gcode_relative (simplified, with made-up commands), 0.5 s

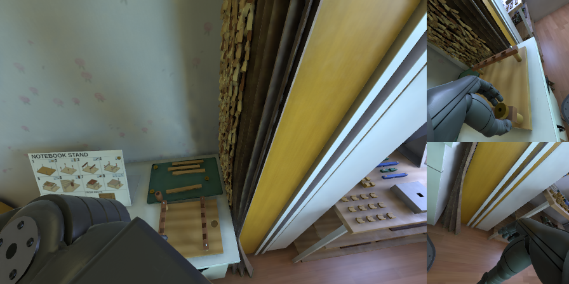R 222 -260 734, -9 -3 -100, 95 29 -10, 81, tips 13 -10 103, 18 89 104, 3 90 105, -11 90 102, -24 88 86. L 134 321 838, 0 -1 -100, -98 21 0, 32, tips 13 -16 105, 20 -62 105, 5 -61 105, -8 -34 55, -18 -33 50. Base. Head 35 45. Camera 116 49 1596, 58 41 -70, 58 -81 0

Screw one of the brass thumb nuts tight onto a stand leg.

T1 G91 G1 X-0.7 Y-0.8 Z-0.1
T2 G91 G1 X-0.6 Y-1.8 Z0.5 A-0.5 B0.4 C59.2 S32.7
